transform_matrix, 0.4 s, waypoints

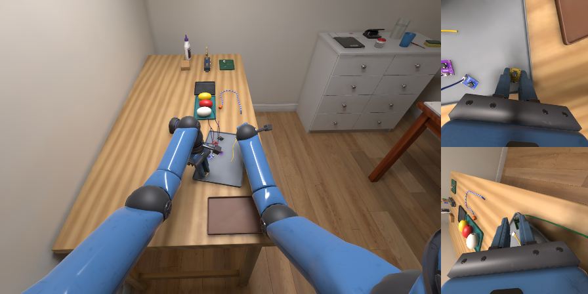R 793 -267 48, 69 -27 -68, -72 -37 -59, 22. L 644 -44 19, -14 -16 -98, -74 67 0, 21. Camera 110 -15 707, 69 -13 -72, -18 -98 0
right matrix: 0.095 -0.719 0.688 0.793 -0.889 -0.372 -0.266 -0.267 0.447 -0.587 -0.675 0.048; gripper: 0.022
left matrix: -0.655 -0.742 -0.138 0.644 -0.726 0.670 -0.155 -0.044 0.208 -0.001 -0.978 0.019; gripper: 0.021

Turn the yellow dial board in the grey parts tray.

left matrix: -0.662 -0.736 -0.141 0.644 -0.720 0.677 -0.153 -0.045 0.208 0.000 -0.978 0.023; gripper: 0.000
